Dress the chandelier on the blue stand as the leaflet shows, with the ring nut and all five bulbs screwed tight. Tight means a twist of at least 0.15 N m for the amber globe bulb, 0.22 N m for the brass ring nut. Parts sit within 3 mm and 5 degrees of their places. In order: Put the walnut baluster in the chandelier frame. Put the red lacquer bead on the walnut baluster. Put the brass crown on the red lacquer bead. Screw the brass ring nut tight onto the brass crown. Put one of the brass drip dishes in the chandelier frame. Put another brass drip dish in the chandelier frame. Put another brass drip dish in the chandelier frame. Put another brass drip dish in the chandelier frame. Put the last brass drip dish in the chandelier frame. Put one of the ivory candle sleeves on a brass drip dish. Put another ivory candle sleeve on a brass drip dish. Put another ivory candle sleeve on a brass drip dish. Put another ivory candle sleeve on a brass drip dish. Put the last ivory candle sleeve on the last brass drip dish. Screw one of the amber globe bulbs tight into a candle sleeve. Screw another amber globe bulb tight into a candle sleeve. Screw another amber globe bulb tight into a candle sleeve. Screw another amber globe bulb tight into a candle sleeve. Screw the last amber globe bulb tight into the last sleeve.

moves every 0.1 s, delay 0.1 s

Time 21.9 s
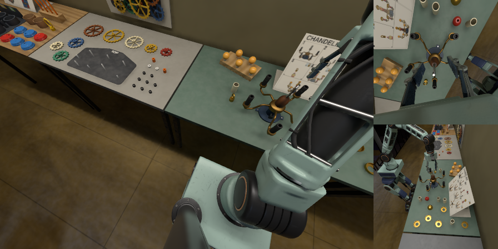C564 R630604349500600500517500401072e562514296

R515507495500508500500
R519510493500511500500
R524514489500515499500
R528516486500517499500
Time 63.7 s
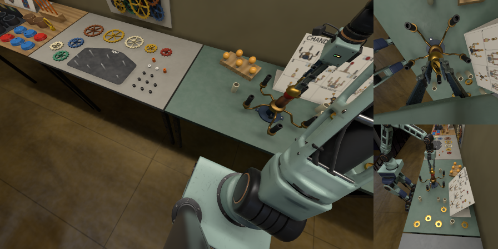C564 R616608352500600501562499578025e565509286

R500500500499556501500
R500500500499556501500e490503510
R500500500499556500500
R500500500499555501500
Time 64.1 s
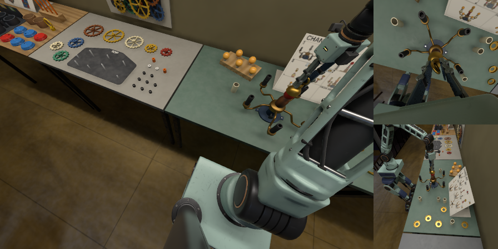C564 R616608352500600500600500506025e562509288

R500500500500555501500
R500500500500556501500
R500500500500556501500
R500500500500556501500
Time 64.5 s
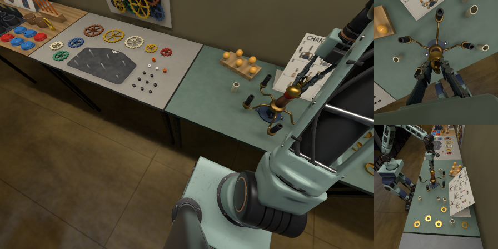C564 R616608352500600500571500430025e558510291

R500500500500556501500
R500500500500555501500e490506511
R500500500500556501500
R500500500499555500500
